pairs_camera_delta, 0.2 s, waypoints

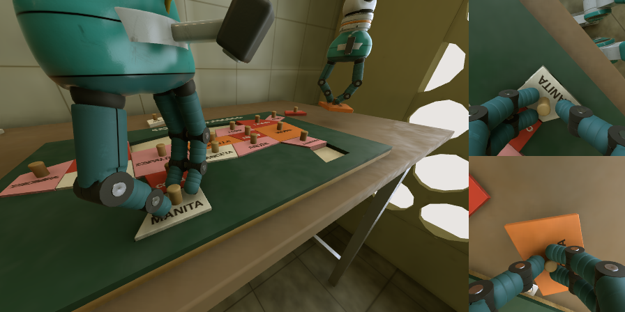R 284 -165 442, 0 88 47, 86 24 -45, 2, tips 0 -10 145, 12 7 146, -12 10 146. L -60 31 149, 2 88 47, -30 46 -84, 15, tips 0 17 145, 12 -15 146, -12 -15 147. Base. Head 0 28. Camera 131, 0 -88 -47

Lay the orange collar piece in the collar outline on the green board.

R: position x=+0 y=-9 z=-5 rotation rx=-0.1 ry=+0.0 rz=+0.0 grip=-2 thumb thumb_x=+0 thumb_y=+4 thumb_z=-1 index index_x=+0 index_y=-3 index_z=-1 middle middle_x=+0 middle_y=-4 middle_z=-2 | L: position x=+0 y=-2 z=-1 grip=+5 thumb thumb_x=+0 thumb_y=+2 thumb_z=+0 index index_x=+0 index_y=-3 index_z=+0 middle middle_x=+0 middle_y=-3 middle_z=+0 | base forward=+0 left=+0 turn_left=+0.0
